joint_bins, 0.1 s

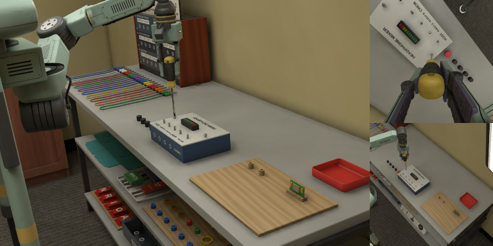R joints -71 110 70 100 66 105 101, 663 133 226, 0 0 -100, -69 72 0, 30. Torso joints 609. Base. Camera -8 -1182 576, 44 83 -34, 86 -50 -8

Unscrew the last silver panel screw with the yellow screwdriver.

126 133 132 128 124 123 88 40 128 128 128 128
